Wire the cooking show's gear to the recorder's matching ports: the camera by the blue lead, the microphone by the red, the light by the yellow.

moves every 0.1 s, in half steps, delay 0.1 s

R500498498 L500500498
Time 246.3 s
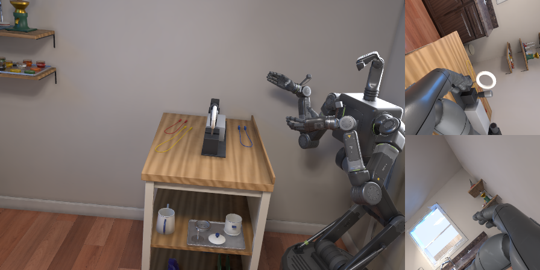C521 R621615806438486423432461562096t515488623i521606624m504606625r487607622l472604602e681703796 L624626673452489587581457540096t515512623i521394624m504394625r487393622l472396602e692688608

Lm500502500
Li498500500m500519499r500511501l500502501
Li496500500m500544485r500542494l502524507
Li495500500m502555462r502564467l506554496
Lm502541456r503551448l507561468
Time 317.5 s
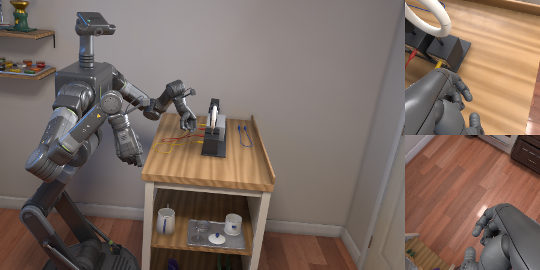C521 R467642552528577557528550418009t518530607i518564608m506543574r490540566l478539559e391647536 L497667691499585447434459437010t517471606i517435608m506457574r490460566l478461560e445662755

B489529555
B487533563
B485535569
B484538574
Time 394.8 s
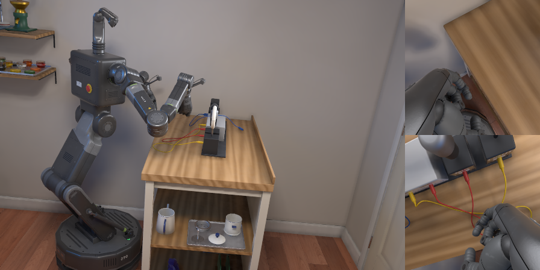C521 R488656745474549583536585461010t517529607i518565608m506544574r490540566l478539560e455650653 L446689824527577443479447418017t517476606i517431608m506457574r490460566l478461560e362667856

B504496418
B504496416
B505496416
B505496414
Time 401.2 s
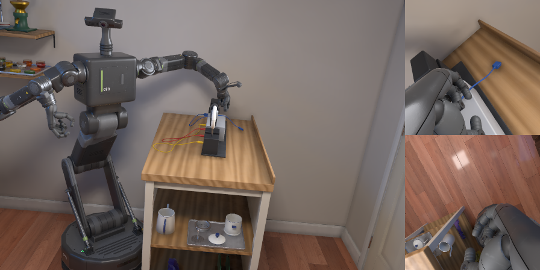C521 R377656633583549526461585464010t517529607i518565608m506544574r490540566l478539560e287650663 L557671802512599489485490402017t517476606i517431608m506457574r490460566l478461560e491610835

L596538563511470505500
L591536558509470505500
L580532549508474503500
L570528540508478503500
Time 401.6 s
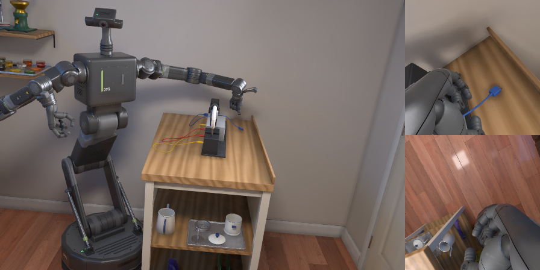C521 R377656633583549526461585464010t517529607i518565608m506544574r490540566l478539560e287650663 L575679815509600496506496400017t517476606i517431608m506457574r490460566l478461560e499629820

L555520528508484501500
L539514519506488501500
L521506507
L508500499
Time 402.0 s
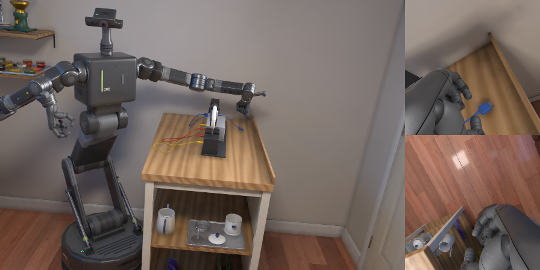C521 R377656633583549526461585464010t517529607i518565608m506544574r490540566l478539560e287650663 L584682821507600500515499401017t517476606i517431608m506457574r490460566l478461560e505631804

hold
hold
hold
hold
L499498494
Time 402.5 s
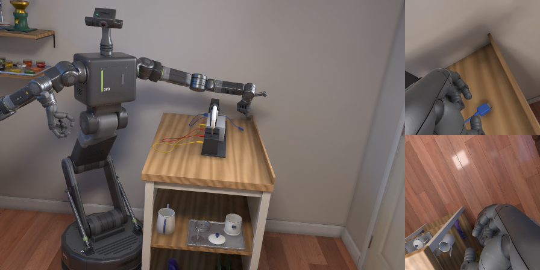C521 R377656633583549526461585464010t517529607i518565608m506544574r490540566l478539560e287650663 L584682821508600501515500401017t517476606i517431608m506457574r490460566l478461560e505631804

L499498492
L499498494500498500500
hold
hold
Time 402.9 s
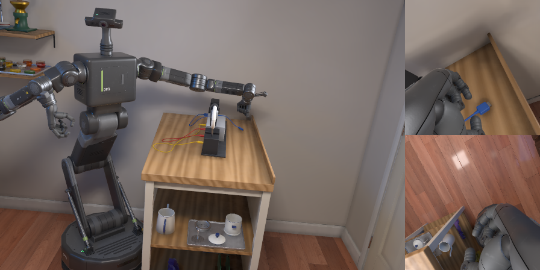C521 R377656633583549526461585464010t517529607i518565608m506544574r490540566l478539560e287650662 L584682820508600501516500401017t517476606i517431608m506457574r490460566l478461560e506631803

hold
R500504498 L500500498
R500516498e506526499 L500514498e499526496
R500534498e510548499 L498532498e499554494
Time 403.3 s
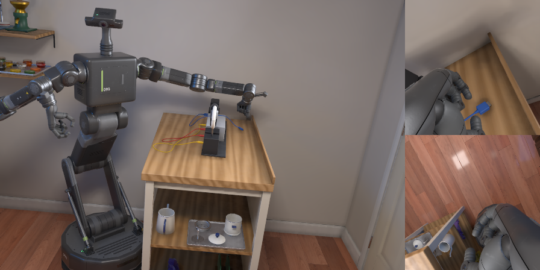C521 R377658633583549526461585464010t517529607i518565608m506544574r490540566l478539560e288652663 L584683820508600501516499401017t517476606i517431608m506457574r490460566l478461560e506633803

R500546500e510560501 L498546498e499568490
R500546500e508556501 L500544500e498564488
R500540498e508550499 L500538498e501560490
R500524498e507538495 L500524498e499550492
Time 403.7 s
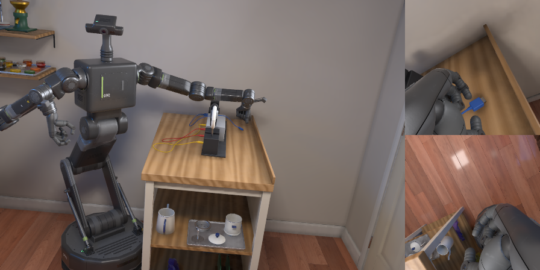C521 R377667633583549526461585464010t517529607i518565608m506544574r490540566l478539560e290664663 L584693820508600501516499401017t517476606i517431608m506457574r490460566l478461560e505647801

Le499528494
hold
R498500498
hold
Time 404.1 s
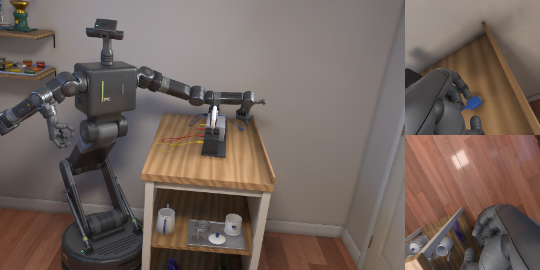C521 R377668633583549526461585464010t517529607i518565608m506544574r490540566l478539560e290666662 L584694820508600501516500401017t517476606i517431608m506457574r490460566l478461560e505650800

hold
L493508507
L486516516
L479526525500498500500
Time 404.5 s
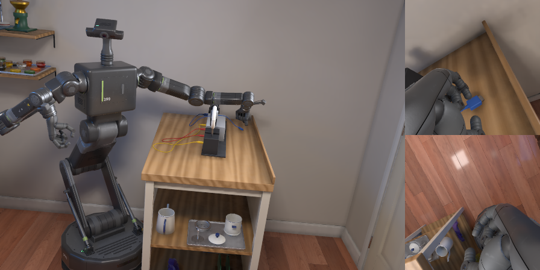C521 R377668633583549526461585464010t517529607i518565608m506544574r490540566l478539560e290666662 L583696822508600501516500401017t517476606i517431608m506457574r490460566l478461560e504652802

L476530528498496500500
L479534523
L486532516
L493528505
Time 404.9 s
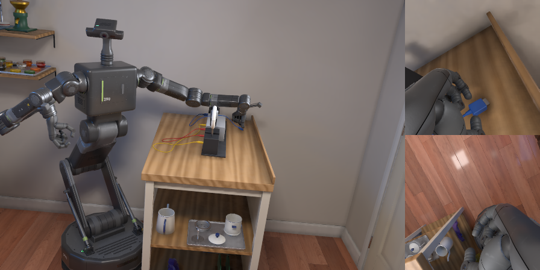C521 R377668633583549526461585464010t517529607i518565608m506544574r490540566l478539560e290666662 L579703827508600500518499402017t517476606i517431608m506457574r490460566l478461560e501656808

L498522500
L500512498500498500500
hold
hold
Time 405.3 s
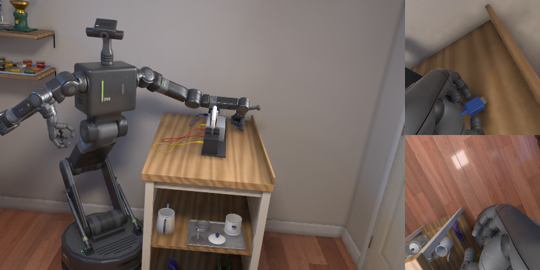C521 R377668633583549526461585464010t517529607i518565608m506544574r490540566l478539560e290666662 L578706827508600500518499402017t517476606i517431608m506457574r490460566l478461560e500657807

L500500498
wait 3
Lt500497500i500503500
Lt500495500i500505500
Li500505500
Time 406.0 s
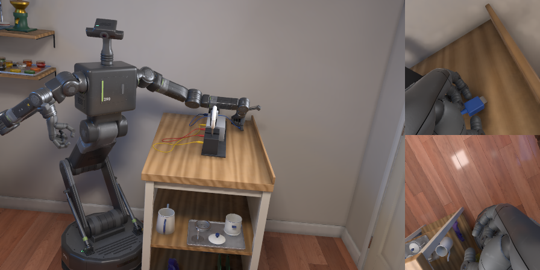C521 R377668633583549526461585464010t517529607i518565608m506544574r490540566l478539560e290666662 L578706827508600500518499402015t517475606i517432608m506457574r490460566l478461560e500657807

Lt500497500i500505500
Lt500498500i501505500
Lt500502500i500501499
Lt500498498i501504497m500500499r500500499l501499499
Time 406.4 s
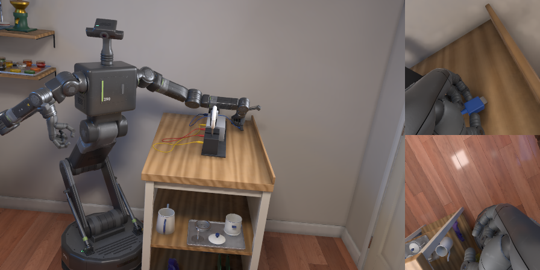C521 R377668633583549526461585464010t517529607i518565608m506544574r490540566l478539560e290666662 L578706827508600500518499402010t517471607i518437609m506457574r490460566l478461560e500657807

Lt501492496i502508495m500500497r500500497l501500497
L500496498t501488495i502511495
L500484498t501489496i502512495m500500497r500500497l501500497
L500468498t502489496m500500497r500500497l501499497
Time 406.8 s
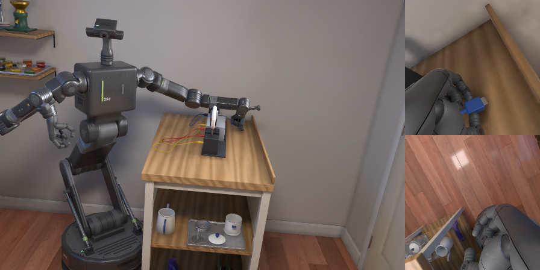C521 R377668633583549526461585464010t517529607i518565608m506544574r490540566l478539560e290666662 L578706827508600500518499402008t517470606i518438607m506457571r490460563l479461557e500657807

L500448498500502498500i502513494m500500497
L500428498499504496500m500500497r500500497l500500498
L499406496499512490500t501489494m500500497r500499497l500500498
L499388490495520482500
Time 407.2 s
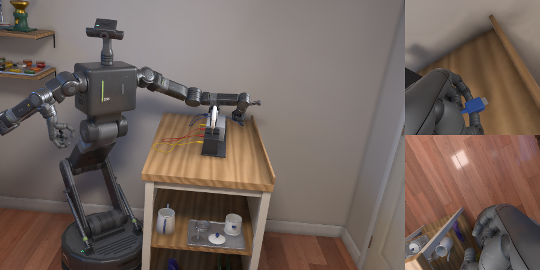C521 R377668633583549526461585464010t517529607i518565608m506544574r490540566l478539560e290666662 L579694827510600500516498401007t518470607i518438608m506457567r490460560l479460554e499654813

L498376486492530475500m500500497r500499498l500499498
L498372484490534471500
L498380484488534471500
L500394486488528475500m500499498r500499499l500499499
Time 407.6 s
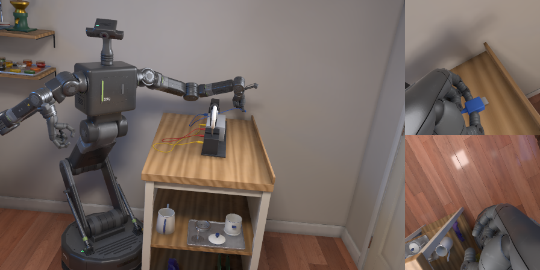C521 R377668633583549526461585464010t517529607i518565608m506544574r490540566l478539560e290666662 L579669824527596490494491401007t518469606i518438608m506456564r490459558l479460552e494649826

L501416490489522481500
L503436492492518487500
L503464493497510492500m500499500r499499499
L501486496
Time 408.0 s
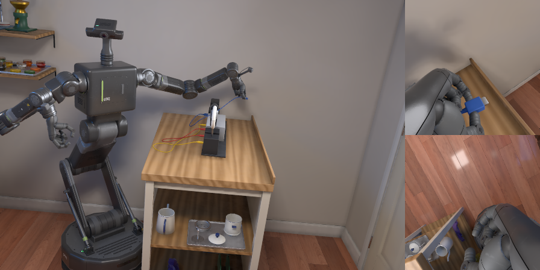C521 R377668633583549526461585464010t517529607i518565608m506544574r490540566l478539560e290666662 L579653822536591479477486404008t518469606i518438608m506455563r490458557l478459551e493648827

L499498496500500498500
hold
hold
hold
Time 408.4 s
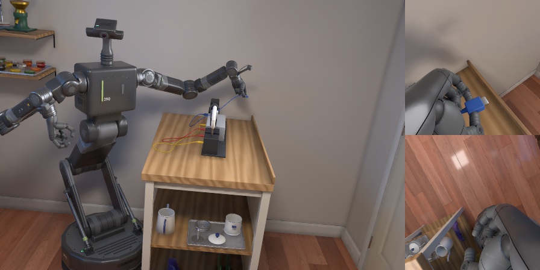C521 R377668633583549526461585464010t517529607i518565608m506544574r490540566l478539560e290666662 L579652822537590478477487404008t518469606i518438608m506455563r490458556l478459551e493649827

hold
L502498498
B500497501
B500489505
B501477512
B502465518
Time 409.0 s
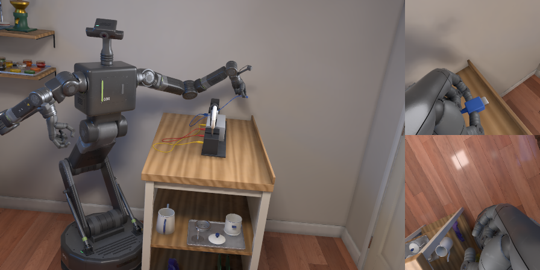C521 R376668632583550526461584463010t517529607i518565608m506544574r490540566l478539560e288666658 L577653822537590478478486403008t518469606i518438608m506455563r490458556l478459551e488649826

B502455523
B502447526
B503441530
B503439531
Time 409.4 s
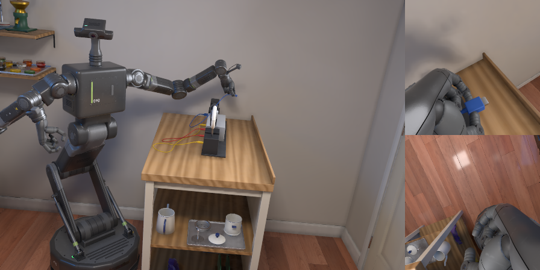C521 R369668615581549533464585461010t517529607i518565608m506544574r490540566l478539560e280666634 L556652820539590482485487402008t518469606i518438608m506455563r490458556l478459551e466649817

B503439531
B504442530
Lt500489495i503513493r500499499 B504445528
B502452525
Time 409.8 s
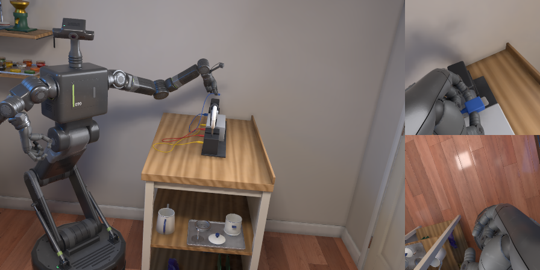C521 R364668595577549540468585458010t517529607i518565608m506544574r490540566l478539560e273666605 L530652817541590485494487401008t518469606i518438608m506455563r490458556l478459551e441649805

B501461520
B501471515
B501482509
hold
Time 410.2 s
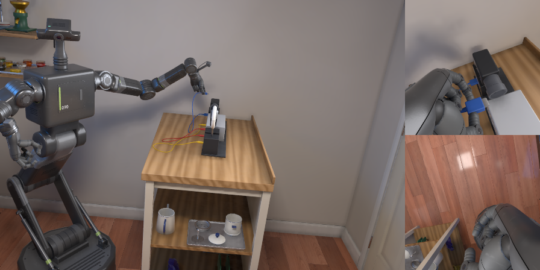C521 R361668582575549545470585456010t517529607i518565608m506544574r490540566l478539560e270666590 L514652813541590488500487401008t516469607i520438608m506455563r490457556l478459551e428649798

hold
hold
hold
hold
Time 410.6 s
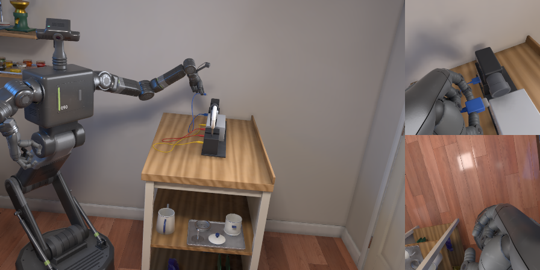C521 R362668583575549544470585456010t517529607i518565608m506544574r490540566l478539560e270666591 L515653814541590488500486401008t516469607i520438608m506455563r490457556l478459551e429649798

hold
hold
hold
hold
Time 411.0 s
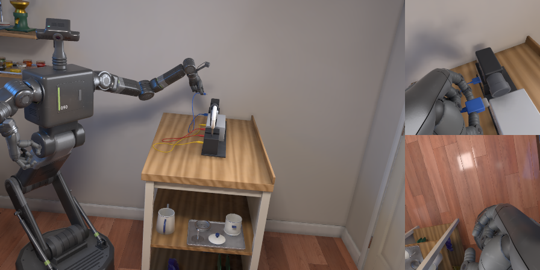C521 R361668582575549545470585456010t517529607i518565608m506544574r490540566l478539560e270666591 L514652813541590488500487401008t516469607i520438608m506455563r490457556l478459551e429649798

hold
hold
hold
hold
hold
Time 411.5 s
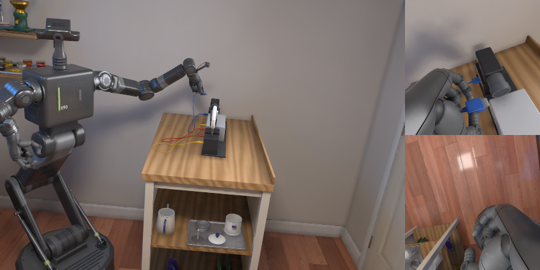C521 R361668582575549544470585456010t517529607i518565608m506544574r490540566l478539560e270666591 L514652813541590488500486401008t516469607i520438608m506455563r490457556l478459551e429649798

L502502498
L500516498502500500500t503489494
L495536497504502497500
L493560497508502497500
L494578499509502495500
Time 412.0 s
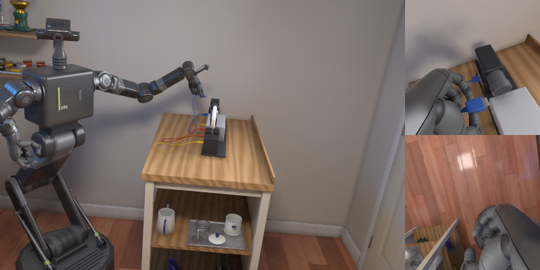C521 R361668582575549544470585456010t517529607i518565608m506544574r490540566l478539560e270666591 L513659813542590490499489401008t517469607i520438608m506455563r490457556l478459551e426656797

L494598499511502494500
L496606499511504494500e454568490
L502604498511504494500e456554492
L506596499511502494500
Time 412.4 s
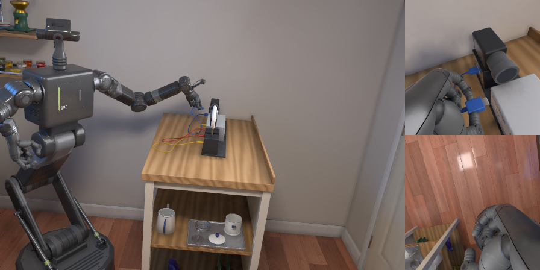C521 R361668582575549545470585456010t517529607i518565608m506544574r490540566l478539560e270666590 L513681814546589495496497400008t517469607i520438608m506455563r490457556l478459551e418669795

L508578497509502495500
L508560497
L506538497504500497500
L504522497504500497500
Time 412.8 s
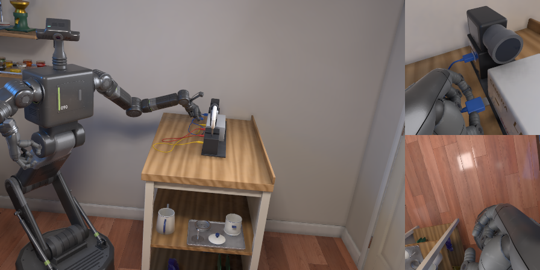C521 R361668582575549545470585456010t517529607i518565608m506544574r490540566l478539560e270666590 L514694814548588499495501400008t517469607i520438608m506455563r490457556l478459551e414675792

L502510498
hold
hold
hold
L510498499500502502500
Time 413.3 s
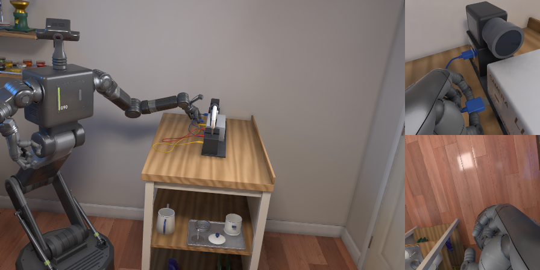C521 R361668582575549544470585456010t517529607i518565608m506544574r490540566l478539560e270666591 L514696814549587500495503400008t517469607i520438608m506455563r490457556l478459551e413676792

L516496498
L516496498500502502500
L512498498500502502500
L508498499
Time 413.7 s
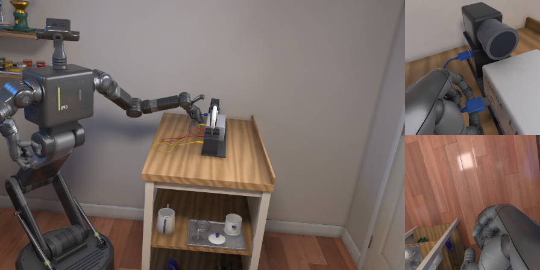C521 R361668582575549544470585456010t517529607i518565608m506544574r490540566l478539560e270666590 L517695814548588499494502400008t517469607i520438608m506455563r490457556l478459551e416674792

L504498497
hold
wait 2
L501500496498500500500
L506500497
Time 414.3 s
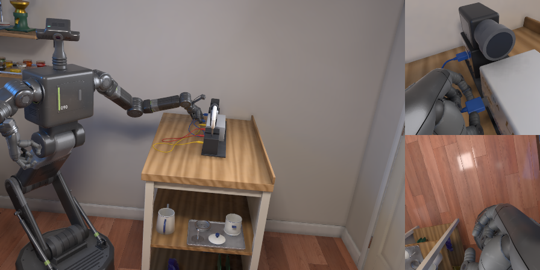C521 R361668582575549544470585456010t517529607i518565608m506544574r490540566l478539560e270666591 L517695814547588499493502400008t517469607i520438608m506455563r490457556l478459551e416674792

L510500497t503489494
L514498498
L512498498
L510498497
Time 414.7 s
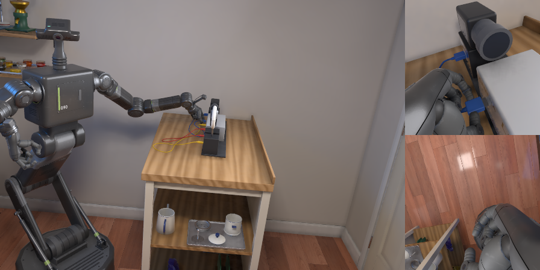C521 R361668582575549545470585456010t517529607i518565608m506544574r490540566l478539560e270666591 L519696814547588498494501400008t518469607i520438608m506455563r490457556l478459551e418674791

hold
L506498497
hold
hold
Lt503483490i502519488r500500501
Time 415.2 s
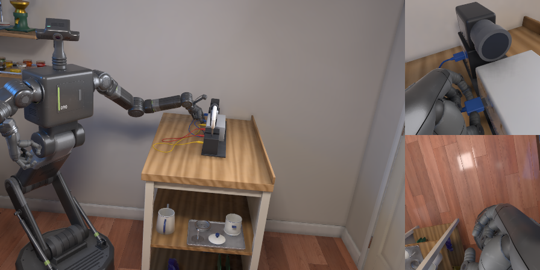C521 R361668582575549545470585456010t517529607i518565608m506544574r490540566l478539560e270666590 L519696814547588498494502400008t518469606i520438608m506455563r490457556l478459551e418674791

L506498497t504476486i503524483
L510498497500496500500t504476485i504524483
L516498496500490500500t505474484i505526482r500500499e520490495
L520498495500486500500
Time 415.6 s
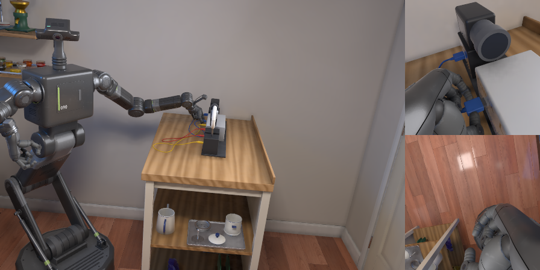C521 R361668582575549545470585456010t517529607i518565608m506544574r490540566l478539560e270666590 L519696813547588499496502400008t517469607i518438608m506455563r490457557l478459551e420673790

L523498495502486500500
L526498496500486500500
L528496496500488498500t504474484
L522496497500492498500
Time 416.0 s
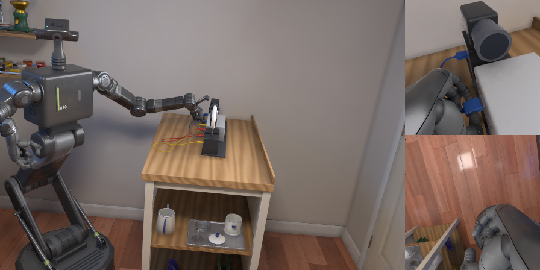C521 R361668582575549545470585456010t517529607i518565608m506544574r490540566l478539560e270666590 L521696813547588504506502400007t516468606i518438608m506455563r490457556l478459551e425672787

hold
hold
L508496497t506481490i505521487
L504498497t502493497i502508497
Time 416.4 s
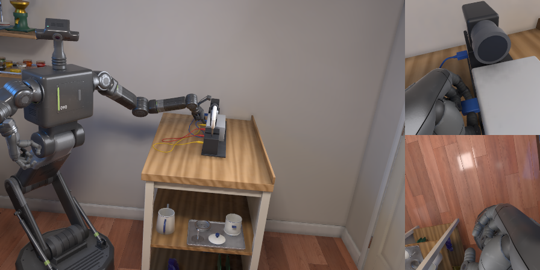C521 R361668582575549545470585456010t517529607i518565608m506544574r490540566l478539560e270666590 L522696813547588506509502400007t514468606i518438608m506455563r490457556l478459551e425672787

L504498497t500501500i500499500
L501496496t500502500
L491482495t500503500i499499500
L477466495t500503500i500499499
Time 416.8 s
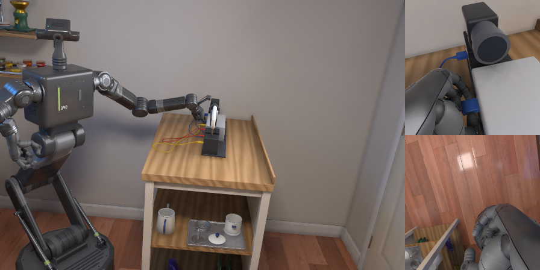C521 R361668582575549544470585456010t517529607i518565608m506544574r490540566l478539560e270666590 L522695813547588505508502400010t514470606i517435609m506455563r490457556l478459551e424672788

L465442495t500505500i499495499m500501502r500501501l500501501
L457422496t502505500i500494498m500501505r500501502l501502503e482486527
L461402498m500500506r500502506l501502505e494472527
L467390499t503502501i500499500m500500506r500501504e505464523
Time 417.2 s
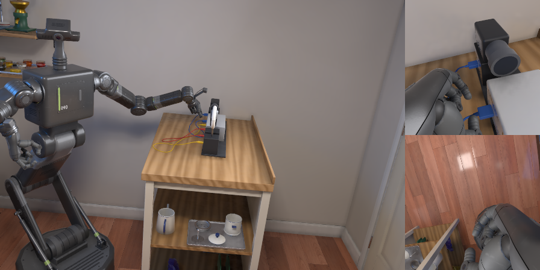C521 R361668582575549544470585456010t517529607i518565608m506544574r490540566l478539560e270666591 L514680813548588505508502400018t515475606i517429607m506456567r490459559l479461554e421669793

L476396499m500500506r500503504e513462518
L484412498t501501500m500501505r500502503l500500502
L488436500r500501503
L492456499l500500502
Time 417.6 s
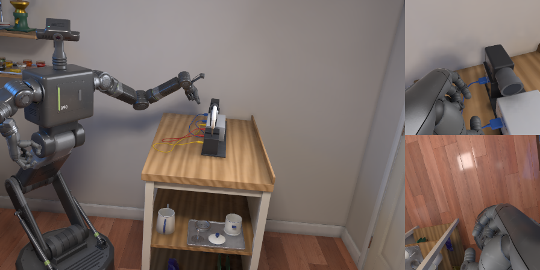C521 R361668582575549545470585456010t517529607i518565608m506544574r490540566l478539560e270666590 L509662813547588505508502400018t517476606i517430608m506456574r490461563l479461557e423662796

L496476499498500500500
Lr500499501l500500502
Lr500499501
Lr500499501
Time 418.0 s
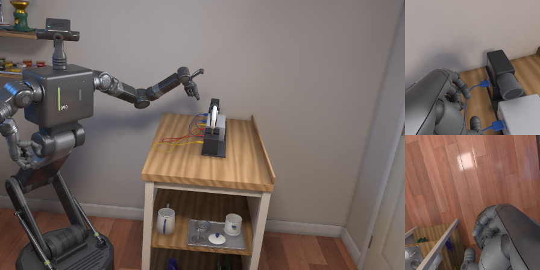C521 R361668582575549544470585456010t517529607i518565608m506544574r490540566l478539560e270666590 L509659813547588505508501400018t517476606i517430608m506456574r490460565l478461559e424661796

Lr500500501
hold
hold
hold
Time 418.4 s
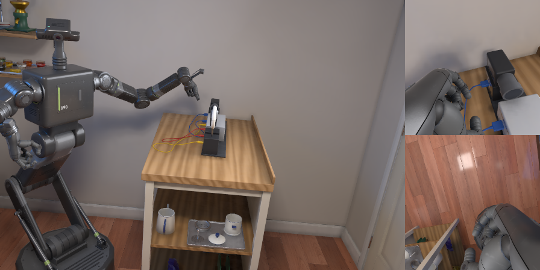C521 R361668582575549544470585456010t517529607i518565608m506544574r490540566l478539560e270666591 L509659813547588505508501400018t517476606i517430608m506456574r490460566l478461559e424661796

hold
hold
hold
hold
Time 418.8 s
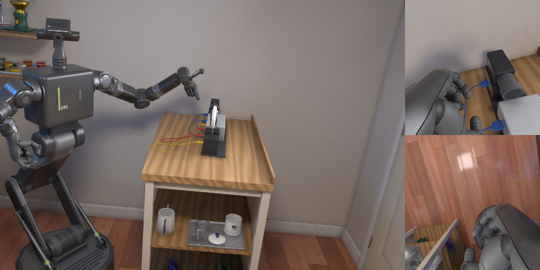C521 R361668582575549544470585456010t517529607i518565608m506544574r490540566l478539560e270666591 L509659813547588505508501400018t517476606i517430608m506456574r490460566l478461559e424661796

done
